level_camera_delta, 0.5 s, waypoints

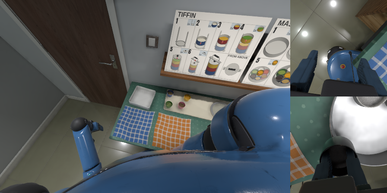R 439 754 110, 0 100 0, 91 0 -41, 27. L -348 748 210, -4 99 14, 96 0 28, 70. Base. Camera 852, 0 83 56, 100 0 0

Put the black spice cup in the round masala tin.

R500500500500500500503 L500500500 B508513484
